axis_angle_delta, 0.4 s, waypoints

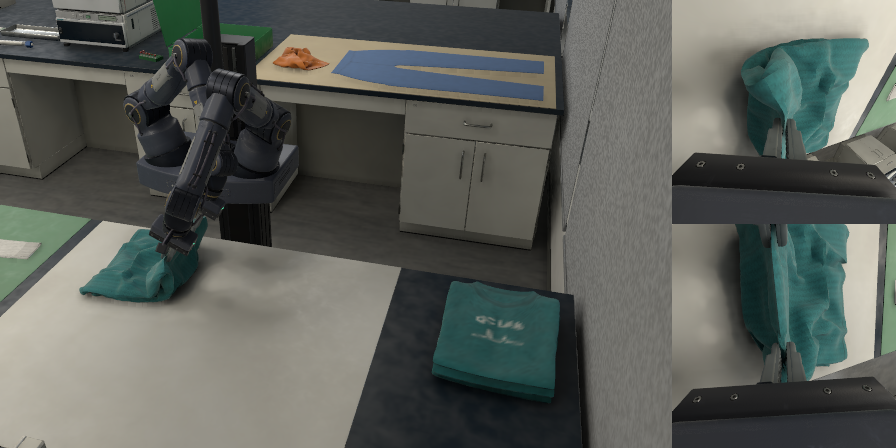R 385 75 109, 21 -42 -88, 0 -90 43, 6. L 520 75 108, -21 -42 -88, 0 -90 43, 5. Base. Camera 1819 888 1128, -82 -22 -53, -26 96 0

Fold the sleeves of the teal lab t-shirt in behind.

right position: 0.0 3.4 -3.4; rotation: -0.89 0.36 0.27 0.3; gripper: 0.6
left position: -0.1 3.4 -3.4; rotation: -0.95 -0.24 0.20 0.6; gripper: 0.0
